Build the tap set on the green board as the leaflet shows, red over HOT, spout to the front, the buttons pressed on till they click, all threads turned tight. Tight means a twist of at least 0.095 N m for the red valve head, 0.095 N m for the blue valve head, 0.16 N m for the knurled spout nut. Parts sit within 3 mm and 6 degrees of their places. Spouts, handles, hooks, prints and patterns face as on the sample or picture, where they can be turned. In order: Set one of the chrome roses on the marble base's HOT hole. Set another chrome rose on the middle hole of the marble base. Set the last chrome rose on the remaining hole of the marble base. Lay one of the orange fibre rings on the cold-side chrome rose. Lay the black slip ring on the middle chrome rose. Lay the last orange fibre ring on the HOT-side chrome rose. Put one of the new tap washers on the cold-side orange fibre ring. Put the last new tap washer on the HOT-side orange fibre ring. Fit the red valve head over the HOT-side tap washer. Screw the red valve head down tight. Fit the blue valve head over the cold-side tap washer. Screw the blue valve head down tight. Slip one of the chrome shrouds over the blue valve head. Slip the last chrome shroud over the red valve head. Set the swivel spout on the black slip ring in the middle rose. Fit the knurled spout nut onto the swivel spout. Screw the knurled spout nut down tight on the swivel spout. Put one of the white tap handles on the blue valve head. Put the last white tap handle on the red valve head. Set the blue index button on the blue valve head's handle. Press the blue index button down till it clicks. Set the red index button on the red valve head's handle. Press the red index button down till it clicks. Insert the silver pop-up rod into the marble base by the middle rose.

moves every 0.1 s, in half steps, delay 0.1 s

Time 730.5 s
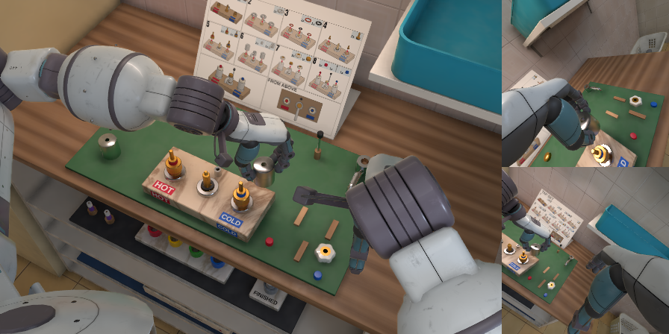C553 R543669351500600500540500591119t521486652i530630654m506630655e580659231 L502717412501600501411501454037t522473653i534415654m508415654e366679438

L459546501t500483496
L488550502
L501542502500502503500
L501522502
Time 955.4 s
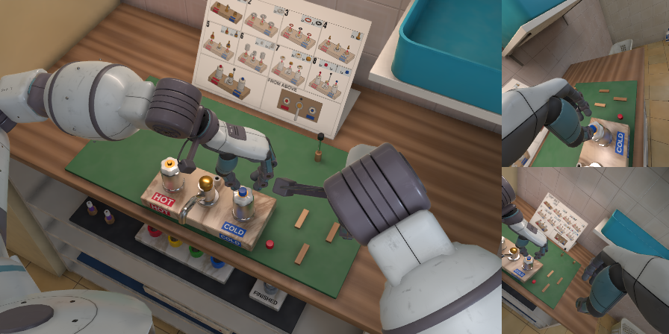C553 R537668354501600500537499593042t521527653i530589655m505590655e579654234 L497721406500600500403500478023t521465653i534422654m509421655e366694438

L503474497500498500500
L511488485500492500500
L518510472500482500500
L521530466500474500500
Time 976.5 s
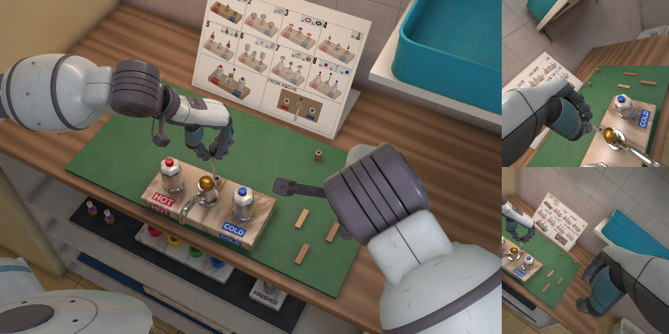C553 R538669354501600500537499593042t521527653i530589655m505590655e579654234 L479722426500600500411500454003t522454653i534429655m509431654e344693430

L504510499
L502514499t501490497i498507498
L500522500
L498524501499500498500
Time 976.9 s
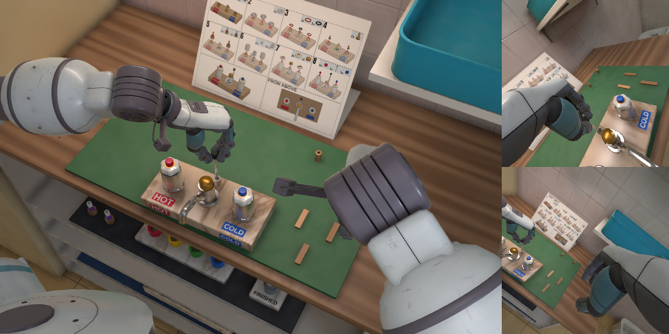C553 R538669354501600500537499593042t521527653i530589655m505590655e579654234 L480725426502600501411502454003t522454653i534429655m509431654e343694429

L497520505495500497500
L495510507493500495500t501492498i499506498
L497506505495500497500t500493498i499505498m500503499
L500506503
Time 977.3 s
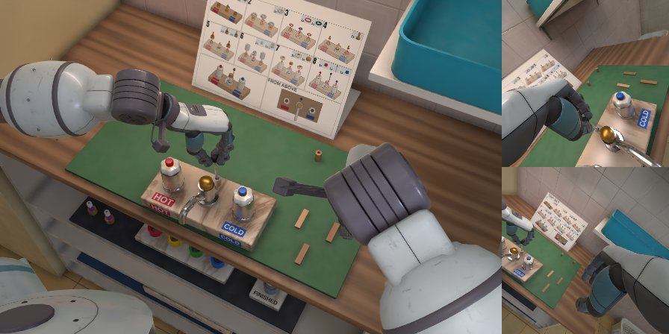C553 R537669354501600500537499593042t521527653i530589655m505590655e579654234 L479728427504600497411502454003t522454653i534429655m509431654e340693428

hold
L500502500t501493498
Lt501492497i499505498
hold
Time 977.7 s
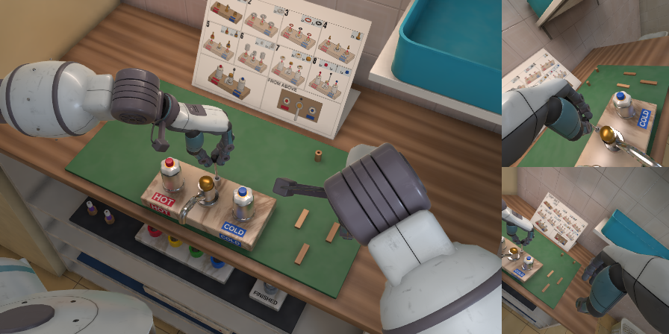C553 R538669354501600500537499593042t521527653i530589655m505590655e579654234 L479728427504600497411502454003t522454653i534429654m509431655e340693428

Lt501493498i499504499
Lt500498500i500501500m500501500
Lt500500501i500499500m500499500
Lt500501500
Li500499500m500499500
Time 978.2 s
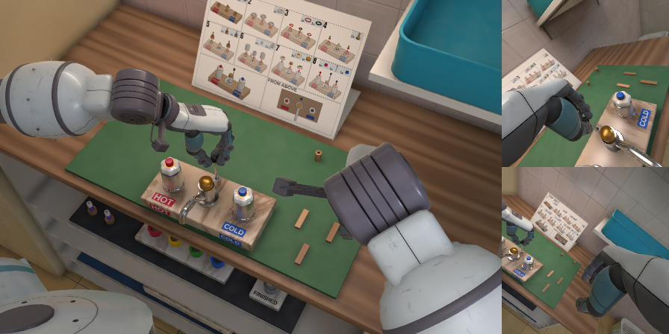C553 R538669354501600500537499593042t521527653i530589655m505590655e579654234 L479728427504600497411502454005t521455654i534428655m509430655e340693428

Lt500501500i500499500m500498500
Lt500503500i500497500m500496500
Lt500507500i500493500m500491500
Lt500510500i499489500m500488500
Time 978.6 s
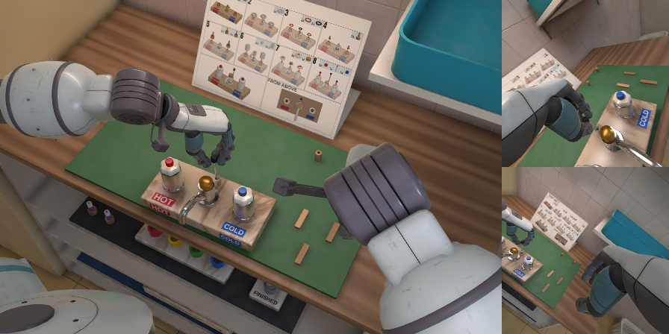C553 R538669354501600500537499593042t521527653i530589655m505590655e579654234 L479729427504600497411502454009t521457653i534427655m509428654e340693428

Lt500509500
Li500495500
Li500499500
hold
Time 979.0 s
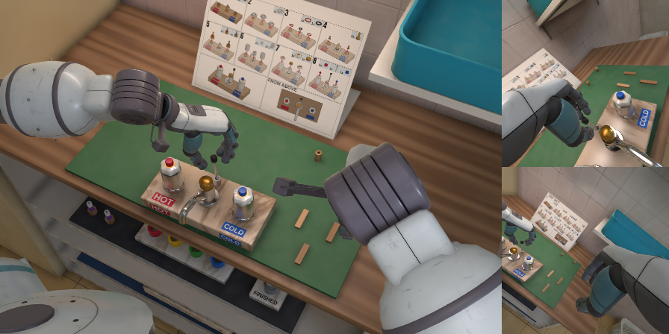C553 R538669354501600500537499593042t521527653i530589655m505590655e579654234 L479729427504600497411502454029t521466653i533416655m509417654e340693428

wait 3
L500498500
hold
L500498500
L500494500
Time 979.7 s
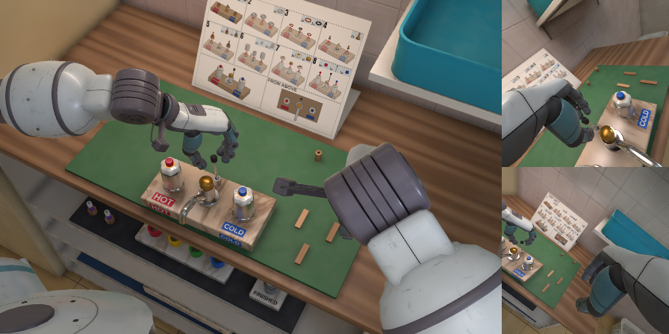C553 R538669354501600500537499593042t521527653i530589655m505590655e579654234 L479728427504600497411502454030t521467653i533417655m509416655e340693428

L500488500
L500480500
L500472500
L500462500
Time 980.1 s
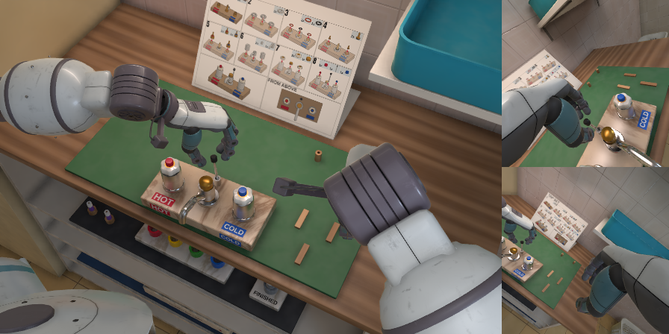C553 R538669354501600500537499593042t521527653i530589655m505590655e579654234 L479724427504600497411502454030t521467653i533417655m509416655e340693428

L499456498
L500460497e510490505
L499464498e508488504
L487456500
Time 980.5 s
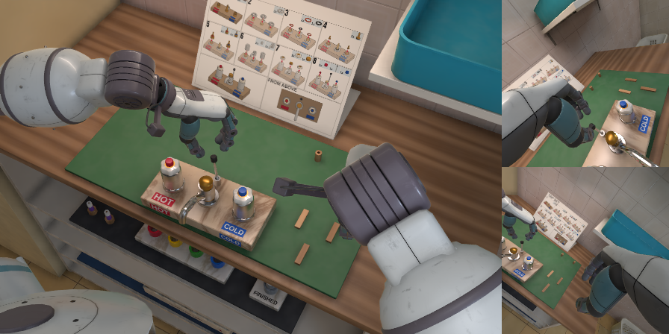C553 R538669354501600500537499593042t521527653i530589655m505590655e579654234 L479716426504600497411502454030t521467653i533417655m509416655e342691429

L470448505
L440444506
L420448507
L417460507
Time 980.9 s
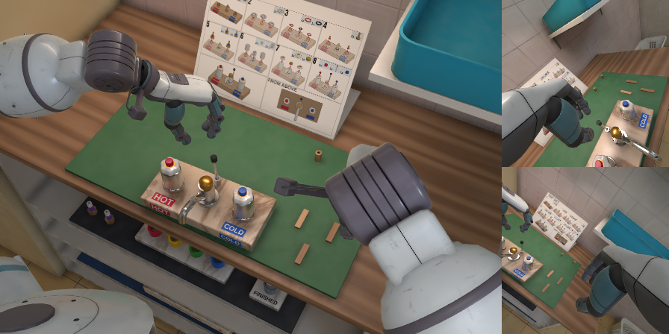C553 R538669355501600500537500593042t521527653i530589655m505590655e579654234 L468705428504600497411502454030t521467653i533417655m509416655e333687424

L431476505
L457496505
L481512503
L496514501
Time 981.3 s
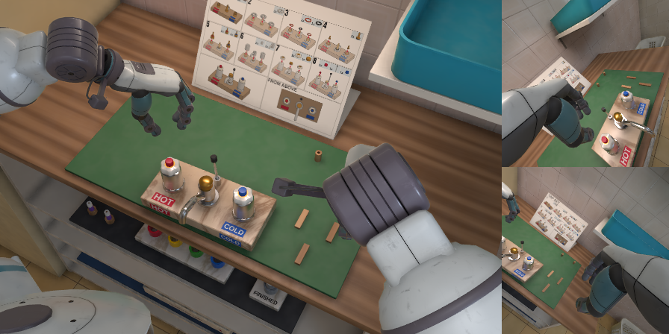C553 R537669354501600500537499593042t521527653i530589655m505590655e579654234 L458703429504600497411503454030t521467653i533417655m509416655e323684417

hold
hold
hold
hold
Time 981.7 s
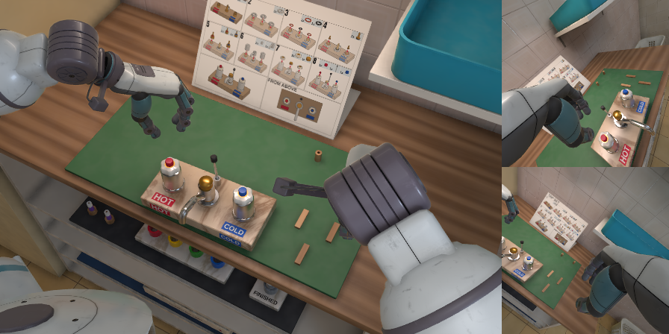C553 R538669354501600500537499593042t521527653i530589655m505590655e579654234 L458704429504600497411502454030t521467653i533417655m509416655e322684417

hold
hold
hold
hold
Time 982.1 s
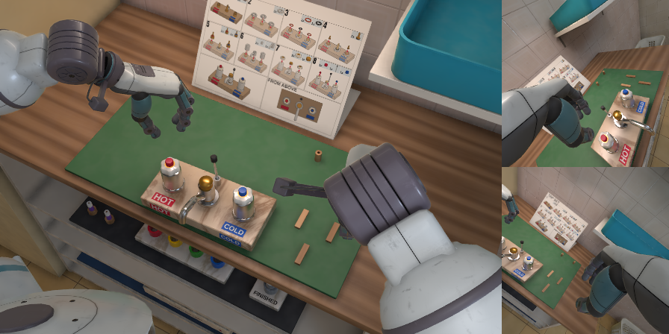C553 R538669355501600500537499593042t521527653i530589655m505590655e579654234 L458704429504600497411502454030t521467653i533417655m509416655e322684417

hold
hold
hold
hold
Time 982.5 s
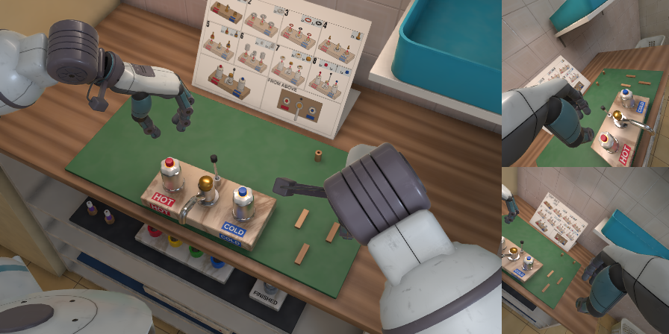C553 R538669354501600500537499593042t521527653i530589655m505590655e579654234 L458704429504600497411502454030t521467653i533417655m509416655e322684417

done
